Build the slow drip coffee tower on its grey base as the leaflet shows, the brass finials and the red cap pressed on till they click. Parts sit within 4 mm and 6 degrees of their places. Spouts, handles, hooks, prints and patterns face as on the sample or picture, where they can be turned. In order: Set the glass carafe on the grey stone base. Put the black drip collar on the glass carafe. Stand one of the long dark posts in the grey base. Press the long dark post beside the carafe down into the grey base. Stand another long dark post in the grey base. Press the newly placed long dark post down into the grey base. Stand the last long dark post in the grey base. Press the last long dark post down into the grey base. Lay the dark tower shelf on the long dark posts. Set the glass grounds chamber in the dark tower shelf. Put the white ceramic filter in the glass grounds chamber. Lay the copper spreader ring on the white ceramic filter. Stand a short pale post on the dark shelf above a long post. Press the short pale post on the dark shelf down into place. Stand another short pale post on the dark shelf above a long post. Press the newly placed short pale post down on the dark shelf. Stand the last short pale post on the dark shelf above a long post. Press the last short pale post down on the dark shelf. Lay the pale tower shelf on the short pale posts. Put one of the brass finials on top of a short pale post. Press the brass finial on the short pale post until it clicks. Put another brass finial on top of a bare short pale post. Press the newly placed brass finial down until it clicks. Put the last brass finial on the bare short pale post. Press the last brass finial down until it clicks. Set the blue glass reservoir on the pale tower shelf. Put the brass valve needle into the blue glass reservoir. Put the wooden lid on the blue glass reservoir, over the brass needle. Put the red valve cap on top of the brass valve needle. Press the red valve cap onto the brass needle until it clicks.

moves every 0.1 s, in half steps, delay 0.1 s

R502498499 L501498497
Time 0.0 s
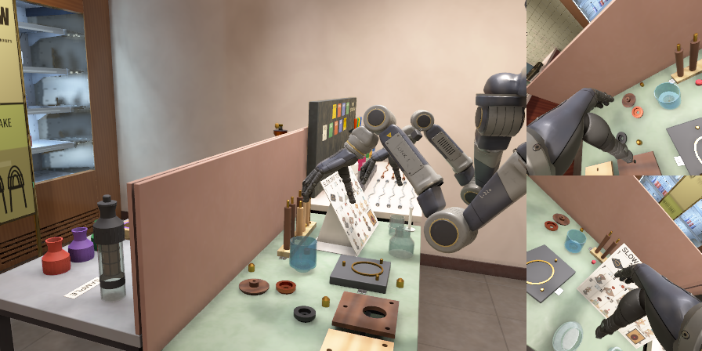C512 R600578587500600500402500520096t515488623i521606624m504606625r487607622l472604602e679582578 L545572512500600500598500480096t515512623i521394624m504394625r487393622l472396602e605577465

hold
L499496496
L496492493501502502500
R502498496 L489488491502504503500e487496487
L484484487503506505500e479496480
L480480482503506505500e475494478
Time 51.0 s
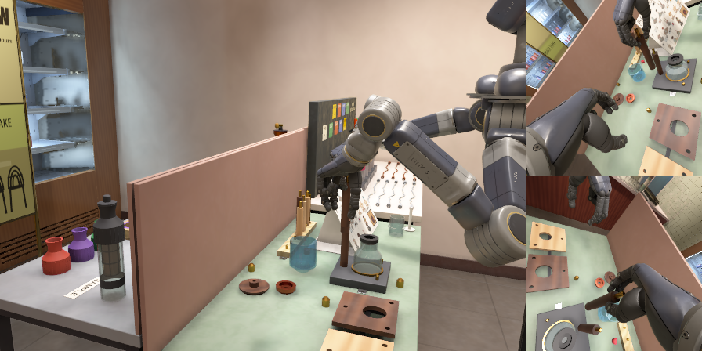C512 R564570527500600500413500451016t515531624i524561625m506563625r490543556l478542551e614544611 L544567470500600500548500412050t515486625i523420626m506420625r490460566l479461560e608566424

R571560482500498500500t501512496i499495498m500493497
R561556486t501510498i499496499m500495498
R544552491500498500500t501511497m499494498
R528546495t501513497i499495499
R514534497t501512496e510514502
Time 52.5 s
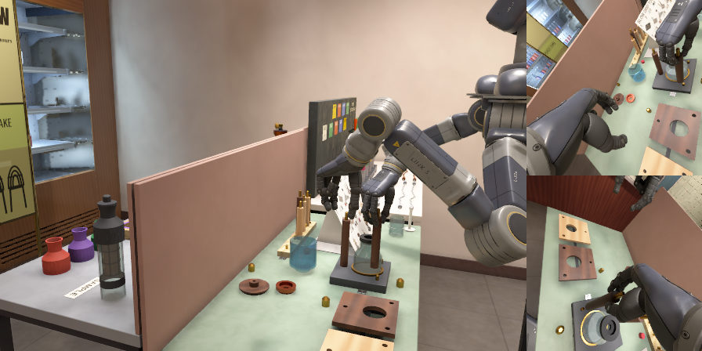C512 R581591523500600500414500449017t515530624i523561625m506562625r490543556l478542551e621556611 L544567470500600500548500412050t515486625i523420626m506420625r490460566l479461560e608566424

R514518497
R511518497501500501500
R508514500t500508498i500497499m500496498
R504510502
R501508501
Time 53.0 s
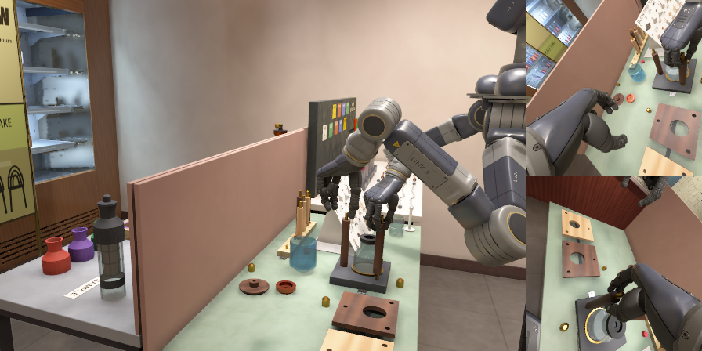C512 R583596522499600502414500449017t515530624i524561625m506563625r490543556l478542551e622559611 L544567470500600500548500412050t515486625i523420626m506420625r490460566l479461560e608566424

R501508501
R503510500
R504512502t501509497i499497499m500495498
Rt502511497i499496499m500494498 L501498501
Rt502515495i499494498m500492497
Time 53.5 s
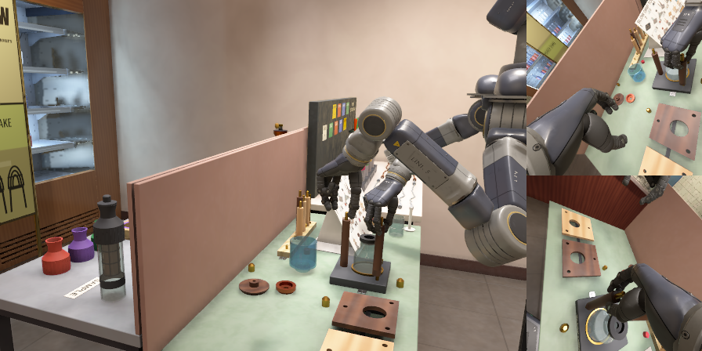C512 R583597522499600501414500449016t514531624i524561625m506563624r490543556l478542551e623560611 L545567470500600500548500412050t515486625i523420626m506420625r490460566l479461560e608566424

Rt502518494i499492498m500491497
Rt502518494
hold
Ri498492497
R504508502
R504496502
R503484503
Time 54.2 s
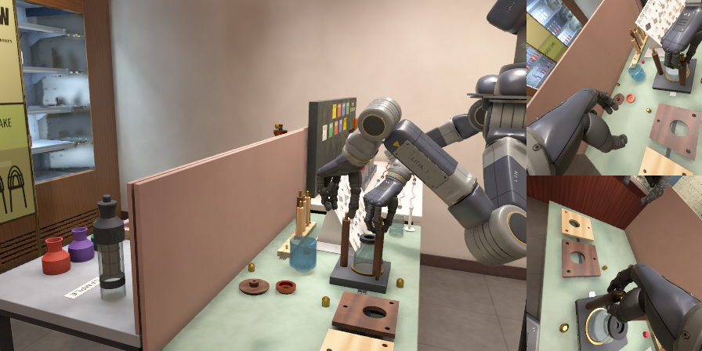C512 R583597522499600502414500449015t514531624i523561625m506563625r490543556l478542551e623560611 L544567470500600500548500412050t515486625i523420626m506420625r490460566l479461560e608566424

R501472501t502515496i499493498e489482500
R501466501t502512497i499495499m500493498e487478501
R494474503497500500500
R487486504t501512497
R489494505t501510497m500494497
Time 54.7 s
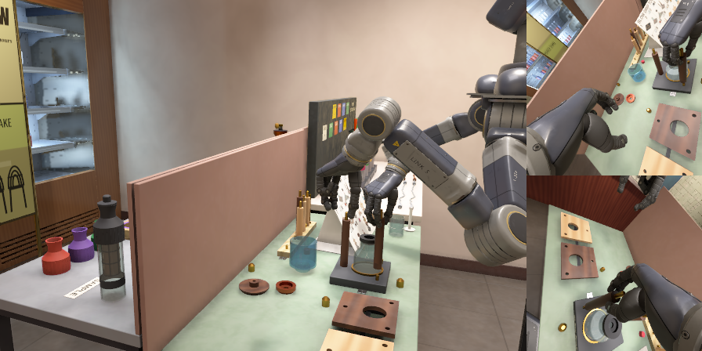C512 R582591522500600501414500449016t515531624i524561625m506563625r490543556l478542551e621556611 L544567470500600500548500412050t515486625i523420626m506420625r490460566l479461560e608565424

R497498503
Rt501511497
Rt501512497m500494498
hold
Rt501513496
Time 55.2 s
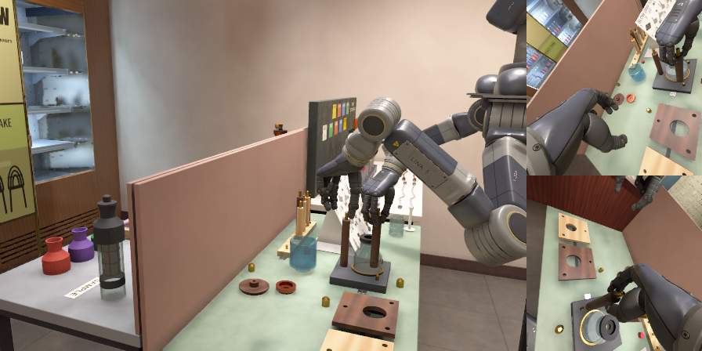C512 R581591523500600501414500449016t515531624i524561625m506563625r490543556l478542551e621556611 L544567470500600500548500412050t515486625i523420626m506420625r490460566l479461560e608565424

hold
Rt501511497
hold
Rt501510497
R504500502i499495498
R508508500499500501500
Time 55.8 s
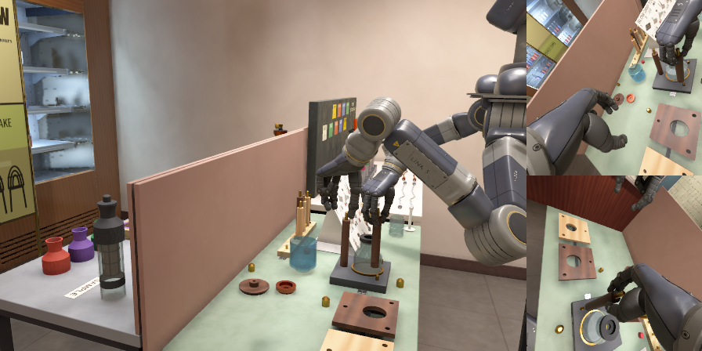C512 R581591523500600501414500449016t515531624i524561625m506563625r490543556l478542551e621556611 L544567470500600500548500412050t515486625i523420626m506420625r490460566l479461560e608565424

R514516497
R517520498499500501500t501512496
R513520499t501513496i499494498m500493497
R508514500t501514496m500492497
R504510502t501510498i499495499m500494498
